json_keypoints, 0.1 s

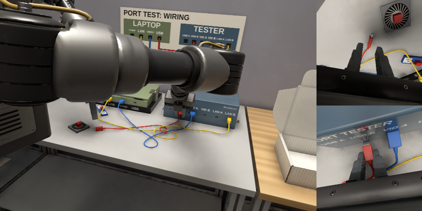R 694 -150 47, 45 17 -88, 34 -94 0, 16. L 420 59 77, 9 -5 -99, 54 84 0, 26. Base. Camera -66 -561 476, 75 52 -42, 59 -81 6
{"right": {"points": [640.0, -170.3, 152.5, 688.3, -133.7, 47.4, 700.6, -167.3, 47.4]}, "left": {"points": [409.5, 65.4, 196.3, 432.4, 78.3, 77.0, 407.4, 39.9, 76.8]}, "base": [0.0, 0.0, 0.000]}

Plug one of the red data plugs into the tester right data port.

{"right": {"points": [643.9, -168.1, 152.0, 695.1, -138.7, 47.0, 702.0, -157.5, 47.0]}, "left": {"points": [409.4, 65.2, 196.0, 432.3, 78.1, 76.7, 407.4, 39.7, 76.5]}}
